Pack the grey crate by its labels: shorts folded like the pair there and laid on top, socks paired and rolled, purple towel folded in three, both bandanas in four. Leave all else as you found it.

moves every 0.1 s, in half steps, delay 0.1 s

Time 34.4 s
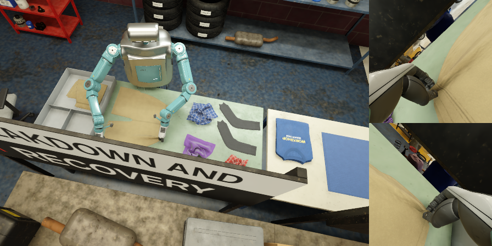C562 R363893404500600499486499401000t519542622i519558625m504552623e343834496 L473893419500600499514501599000t517459623i523444625m504446624e524840500

R502470524498500500500i500476489 L505490514498500500500
R504456530496500502500 L505480518
R506454534m501493497 L503476518498498500500
R506456534498500500500 L503476516496498500500
R506456534496500500500t499529484 L503478516496500500500t503470484
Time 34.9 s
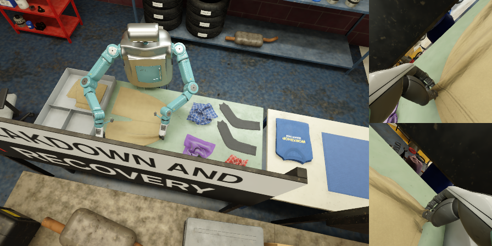C562 R364885410499600497486497401000t521543622i522559626m504550622e336832502 L474889423500600498514502599000t517459623i523444625m504446624e528840501

R505456536496500500500i497475489 L503478518496500500500i497522489
R505458538496500500500 L503478518496500502500
R503458538496500502500i497474488 L505480518496500502500
R505458538496500502500 L503480518494500500500
R505460540496500500500 L503480518494500500500
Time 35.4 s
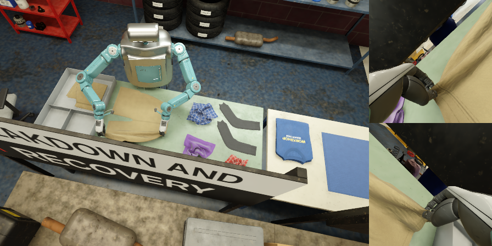C562 R365873420499600493486493401000t521543622i522558626m504549623e328829508 L475883427499600494513507599000t515459622i520444625m503446624e533840504

R505462542496500500500 L503482520496500502500
R505460540496500502500 L503482520496500502500
R507460541494500502500e476474522 L503482520494500500500
R507462543494500500500 L503482520494500500500
R505464542494500500500 L505484520494500502500
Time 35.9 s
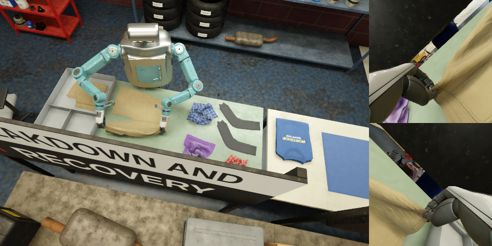C562 R367862430498599488486488402000t521544622i522559626m504549623e321824514 L475878432499599488513512598000t515459622i520444625m503446624e537841507

R505464542496500502500 L504484522494500502500
R507464545496500502500 L504484522494500502500
R507464545494500500500 L502482522494500502500e517494509
R507466545494500500500 L502484524494500500500
R505468542496500502500 L502484522494500500500
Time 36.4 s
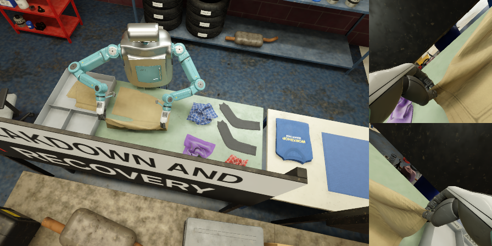C562 R368853442498598482486482403000t521544622i522559626m504549623e316818521 L476874438498598482513518598000t515459622i520444625m503446624e542841510

R505476536496498502500 L503490518
R504484524 L503492512498500502500
R503492512
hold
hold
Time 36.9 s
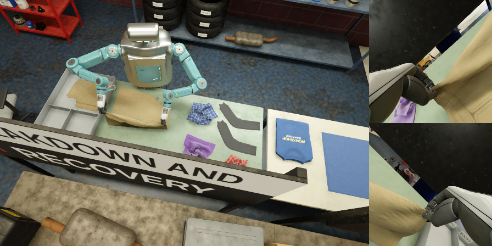C562 R370847450497598479487479403000t521544622i522559626m504549623e313814525 L477871442497598479513521597000t515459622i520444625m503446624e545841512

hold
hold
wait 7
R500500498 B499500500
R500500496 L500500496 B498500499
R500498494 L502500494 B497500499
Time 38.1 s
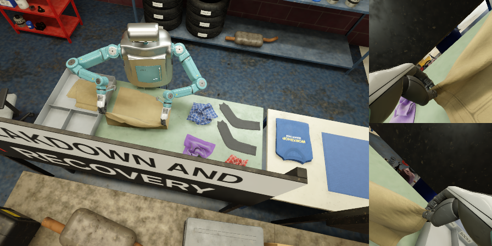C562 R370847450497598479487479403000t521544622i522559626m504549623e313814525 L477871442497598479513521597000t515459622i520444625m503446624e545841512

R501500490 L503498492 B496500499
R501500488 L503498492 B495501499
R503500486 L503500490 B494501498
R505498484 L503500486 B493501498
R503500480 L503500484500498500500 B493501498
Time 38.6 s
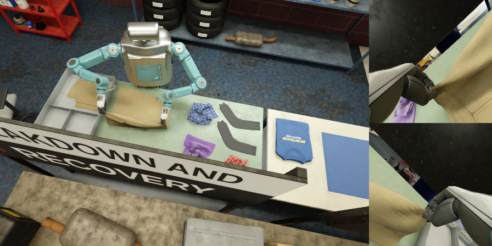C562 R370847450497598479487479403000t521544622i522559626m504549623e314815526 L477871442497598479514521597000t515459622i520444625m503446624e544840514

R503500478500498500500 L505498482 B492501497
R503500476 L507500480 B490501497
R505498476 L505500480 B489501497
R505498474498498500500 L505500480498498500500 B488501496
R506500470 L507500476 B488501496
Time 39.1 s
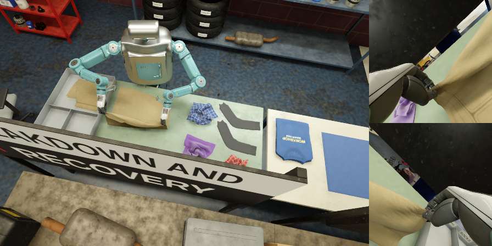C562 R370847450497598479487479403000t521544622i522559626m504549623e317818528 L477871442497598479514521597000t515459622i520444625m503446624e542840516

R506500468 L507500474500498500500 B487502496
R508500466500498500500 L507498474500498500500 B486502496
R508498466 L507498474 B486502496
R505498464500498500500 L507500472500498500500 B486501495
R505500462 L509500468 B485501495
